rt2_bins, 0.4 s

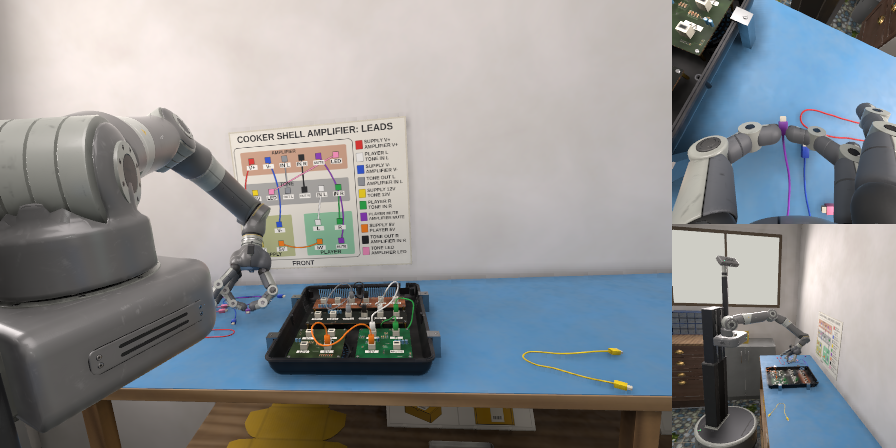R 535 258 48, -52 -26 -81, -61 78 14, 5, tips 0 -16 158, 30 101 173, 0 12 160, -30 102 173. Base. Camera -128 -424 437, 85 50 -19, 49 -87 -8

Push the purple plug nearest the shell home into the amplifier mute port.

0 161 205 182 206 112 100 255 128 131 127 128 126 129 128 125 127 128 126 129 128 128 128
